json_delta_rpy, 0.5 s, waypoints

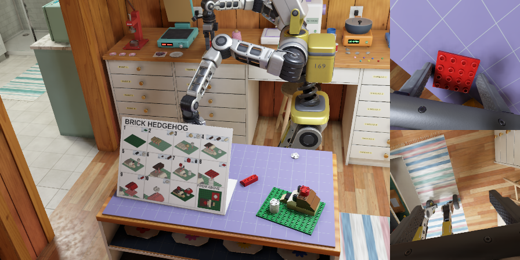R 488 -285 229, 0 0 -100, 0 -100 0, 110. L 436 362 22, 0 -1 -100, 82 58 0, 75. Base. Camera 14 1709 1019, 24 -80 -55, -97 -24 -8

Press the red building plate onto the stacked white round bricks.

{"right": {"position": {"x": 0.2, "y": 0.2, "z": 0.0}}, "left": {"position": {"x": -8.5, "y": 3.7, "z": 4.9}, "rotation": {"roll": -0.1, "pitch": -0.2, "yaw": 0.0}, "grip": 0.48}}
